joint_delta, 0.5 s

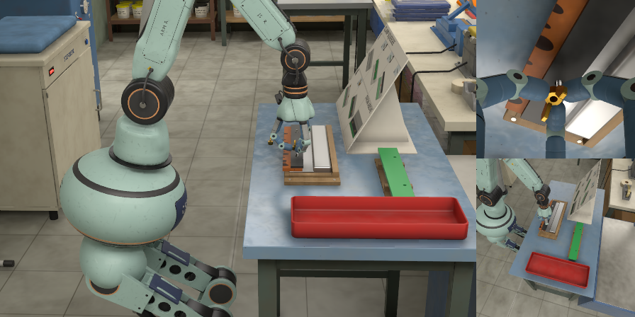R joints 2 3 127 1 38 0, 338 -11 51, 1 0 -100, 100 -4 1, 11, tips 0 -15 132, 11 7 132, -11 6 132. Torso joints 149. Base. Camera 305 -1723 758, -6 92 -39, 100 6 -2

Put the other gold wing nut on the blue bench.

R505460620504421471489t500503498i498498498m501498499 B500500500
